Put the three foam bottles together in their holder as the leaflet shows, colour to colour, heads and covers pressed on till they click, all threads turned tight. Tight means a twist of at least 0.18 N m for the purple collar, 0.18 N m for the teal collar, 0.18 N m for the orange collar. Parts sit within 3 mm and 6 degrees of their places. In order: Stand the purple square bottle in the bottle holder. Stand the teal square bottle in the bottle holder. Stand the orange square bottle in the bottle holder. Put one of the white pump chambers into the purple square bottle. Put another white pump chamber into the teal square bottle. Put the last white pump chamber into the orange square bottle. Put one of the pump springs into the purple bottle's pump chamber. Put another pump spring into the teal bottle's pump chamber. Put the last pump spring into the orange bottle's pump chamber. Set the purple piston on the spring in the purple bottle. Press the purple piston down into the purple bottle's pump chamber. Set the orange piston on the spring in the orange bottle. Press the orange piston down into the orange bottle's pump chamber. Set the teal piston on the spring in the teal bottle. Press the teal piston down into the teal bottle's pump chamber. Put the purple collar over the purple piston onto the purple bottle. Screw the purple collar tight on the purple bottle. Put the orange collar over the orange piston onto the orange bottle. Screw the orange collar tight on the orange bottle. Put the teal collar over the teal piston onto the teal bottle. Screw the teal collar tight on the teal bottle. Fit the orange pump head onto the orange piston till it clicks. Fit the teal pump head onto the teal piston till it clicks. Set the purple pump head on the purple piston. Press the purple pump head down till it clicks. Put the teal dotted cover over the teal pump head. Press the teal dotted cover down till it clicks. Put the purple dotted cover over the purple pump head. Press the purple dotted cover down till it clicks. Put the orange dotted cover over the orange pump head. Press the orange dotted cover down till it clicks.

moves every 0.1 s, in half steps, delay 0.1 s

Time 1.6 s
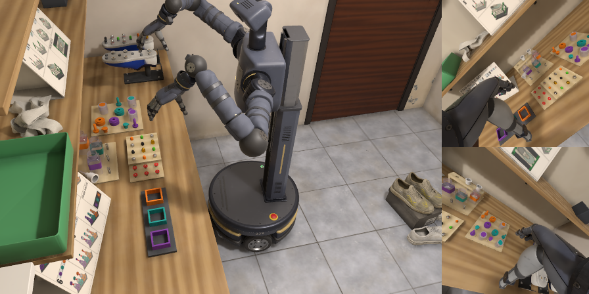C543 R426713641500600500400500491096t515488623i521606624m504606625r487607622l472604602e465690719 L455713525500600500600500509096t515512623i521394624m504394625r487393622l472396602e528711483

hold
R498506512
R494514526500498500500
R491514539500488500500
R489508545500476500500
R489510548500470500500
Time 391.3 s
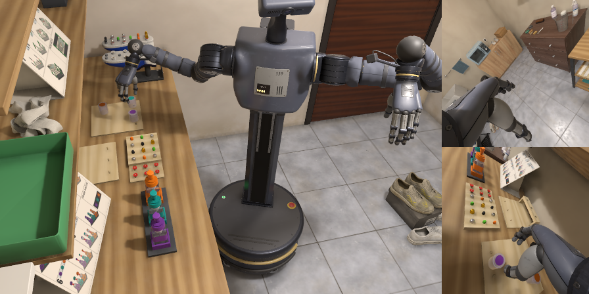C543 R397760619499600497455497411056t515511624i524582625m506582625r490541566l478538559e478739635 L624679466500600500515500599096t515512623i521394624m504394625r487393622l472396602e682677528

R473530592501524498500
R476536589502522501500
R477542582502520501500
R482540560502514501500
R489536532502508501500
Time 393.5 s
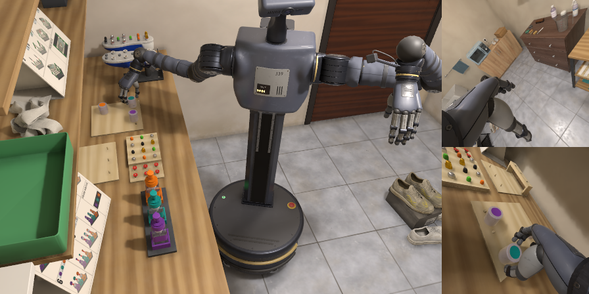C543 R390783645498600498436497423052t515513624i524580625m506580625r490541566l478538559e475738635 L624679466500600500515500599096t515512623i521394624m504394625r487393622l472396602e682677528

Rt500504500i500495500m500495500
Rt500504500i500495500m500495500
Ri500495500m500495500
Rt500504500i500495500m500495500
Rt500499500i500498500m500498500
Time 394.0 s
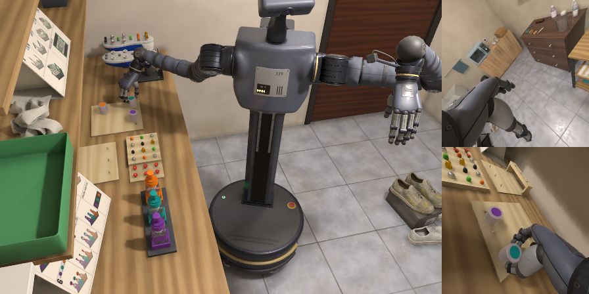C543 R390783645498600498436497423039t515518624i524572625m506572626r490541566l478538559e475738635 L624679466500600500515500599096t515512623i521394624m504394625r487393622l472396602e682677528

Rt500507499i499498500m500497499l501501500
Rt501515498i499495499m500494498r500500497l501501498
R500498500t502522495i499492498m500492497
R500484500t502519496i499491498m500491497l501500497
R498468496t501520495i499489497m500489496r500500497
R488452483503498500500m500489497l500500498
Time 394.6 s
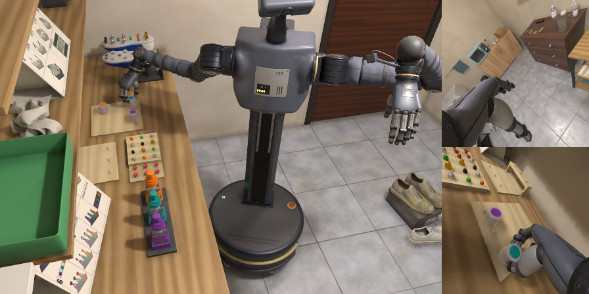C543 R390782645498600498436497423035t515522624i524571625m506571625r490541563l479539557e475738635 L624679466500600500515500599096t515512623i521394624m504394625r487393622l472396602e682677528

R480440465505496497500r500500497l500500498
R476440438507494495500r500500497l500500498e478492498
R479450418505494497500
R488460405505496497500i498490498r500501497l500501498
R498466399504496495500
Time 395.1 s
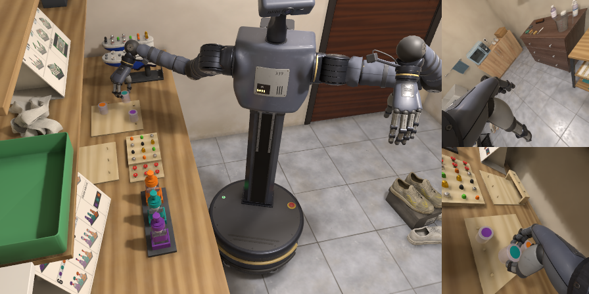C543 R385768632500600503439502421034t515522624i524570625m506570625r490541559l479539554e471736636 L624678466500600500515500599096t515512623i521394624m504394625r487393622l472396602e682677528

R506470399501498496500
R512474398500498497500i499490498r499501499l500501499
R514478398498498496500
R517478397499498494500
R520480397
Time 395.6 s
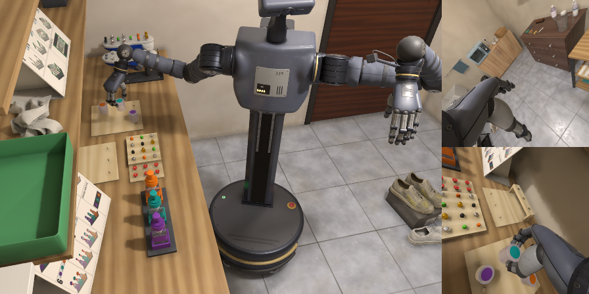C543 R387760604504600505441506419034t515522624i524570625m506570625r490542557l478541552e469739632 L624679466500600500515500599096t515512623i521394624m504394625r487393622l472396602e682677528

R522482399498498496500e479516475
R523482400e476516472
R525482401498500496500
R526482400
R527482401497498497500
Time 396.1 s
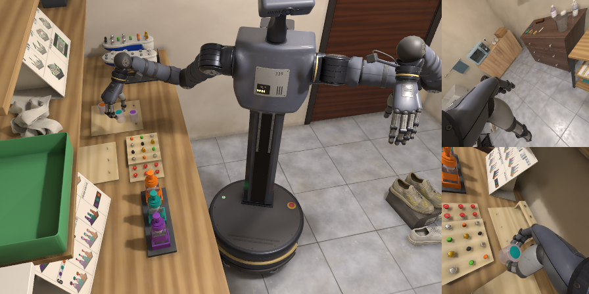C543 R393754576508600505442508419034t515522624i524570625m506570625r490542557l478541552e462742626 L624679466500600500515500599096t515512623i521394624m504394625r487393622l472396602e682677528

R529484402497498497500
R530484401
R530484401498500499500
R530484401497500497500
R532484402
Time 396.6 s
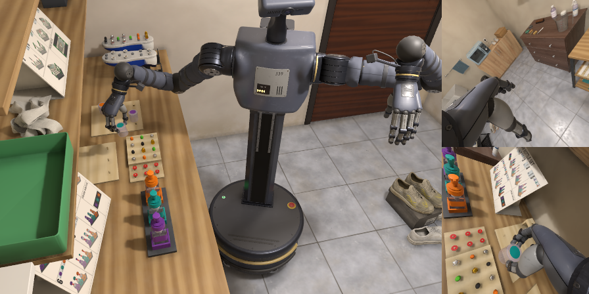C543 R401750548509600503443508418034t515522624i524570625m506570625r490542557l478541552e452743617 L624678466500600500515500599096t515512623i521394624m504394625r487393622l472396602e682677528

R535484402497498497500
R536484403
R536484403
R538484404497500500500
R541484404496498502500
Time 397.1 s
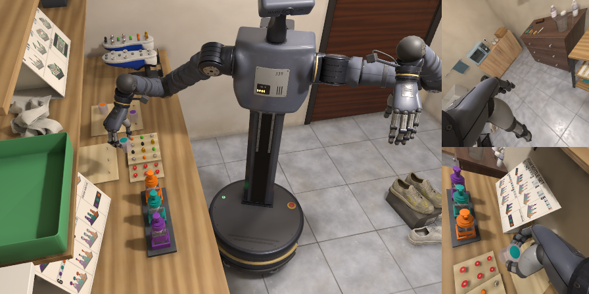C543 R409746524511599502444508418034t515522624i524570625m506570625r490542557l478541552e438739604 L624679466500600500515500599096t515512623i521394624m504394625r487393622l472396602e682677528

R542484405496498502500
R544482406496498502500
R548484407497498503500
R552484408496498505500
R554486410498498506500e472464415
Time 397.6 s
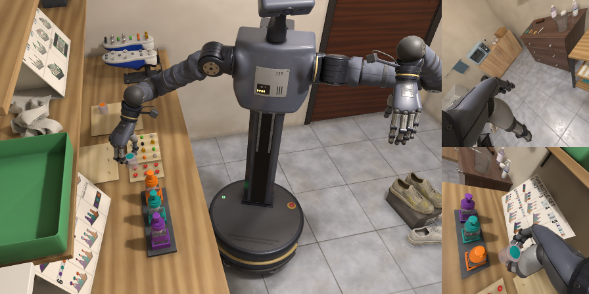C543 R422741495509600501445505417034t515522624i524570625m506570625r490542557l478541552e425730586 L624678466500600500515500599096t515512623i521394624m504394625r487393622l472396602e682677528

R557488412496496507500e490484406
R560494418496496507500e509506404
R561502426496496507500
R545512449496496507500
R526520472498498506500
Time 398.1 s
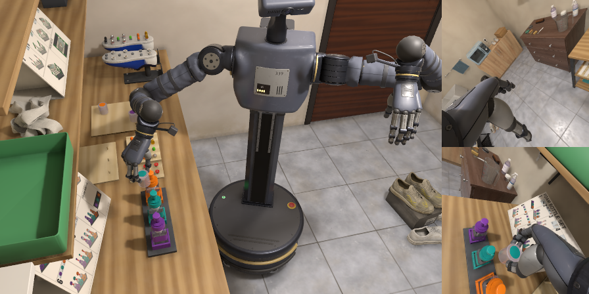C543 R437739472501600499447500415034t515522624i524570625m506570625r490542557l478541552e423727561 L624679466500600500515500599096t515512623i521394624m504394625r487393622l472396602e682676528

R510516490
hold
hold
Rt503520495m499490497r500501499l500501499
R503500500
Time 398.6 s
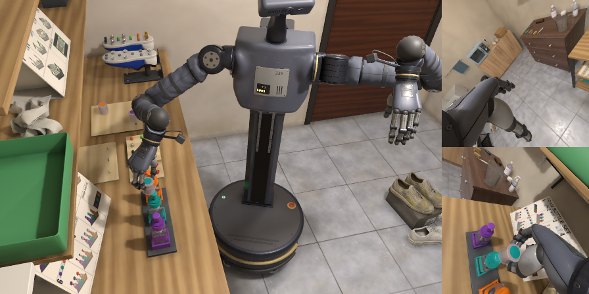C543 R440742468499600498448497415034t515522624i524570625m506570625r490542557l478541552e425729557 L624678466500600500515500599096t515512623i521394624m504394625r487393622l472396602e682676528

R513504503
R522512505
R515524504
R504534501
R501538498t500520495
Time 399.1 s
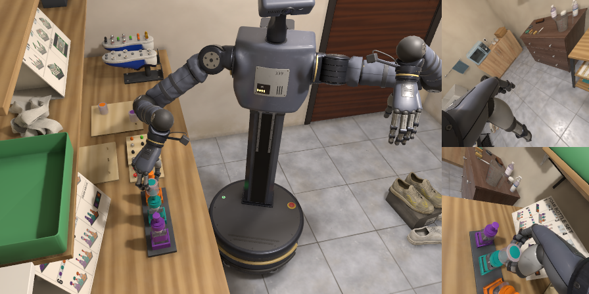C543 R443745468499600498448497415034t516522624i524570625m506570625r490543556l478542551e426731558 L624679466500600500515500599096t515512623i521394624m504394625r487393622l472396602e682676528

R500538497
R500534497
R501526498
R501512498
hold
